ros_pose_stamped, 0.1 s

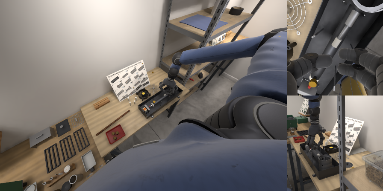R 553 -464 964, -2 9 -100, -78 -63 -4, 9, tips 0 -17 159, 15 15 160, -15 16 160. Base. Head -24 55. Camera 121 -40 1725, 52 -23 -82, -41 -91 0
pose: {position: {x: 0.5531, y: -0.4643, z: 0.9636}, orientation: {x: -0.902, y: 0.429, z: 0.026, w: 0.035}}
gripper: {position: 0.0094}
thumb: {thumb_x: 0.0000, thumb_y: -0.0166, thumb_z: 0.1588}
index: {index_x: 0.0152, index_y: 0.0150, index_z: 0.1601}
middle: {middle_x: -0.0152, middle_y: 0.0157, middle_z: 0.1598}
base: {forward: 0.0000, left: 0.0000, turn_left: 0.000}
head: {pan: -0.417, tilt: 0.957}

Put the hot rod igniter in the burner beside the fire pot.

pose: {position: {x: 0.5553, y: -0.4629, z: 0.9640}, orientation: {x: -0.956, y: 0.289, z: 0.038, w: -0.030}}
gripper: {position: 0.0095}
thumb: {thumb_x: 0.0000, thumb_y: -0.0166, thumb_z: 0.1589}
index: {index_x: 0.0152, index_y: 0.0151, index_z: 0.1599}
middle: {middle_x: -0.0152, middle_y: 0.0160, middle_z: 0.1599}
base: {forward: 0.0001, left: 0.0000, turn_left: 0.000}
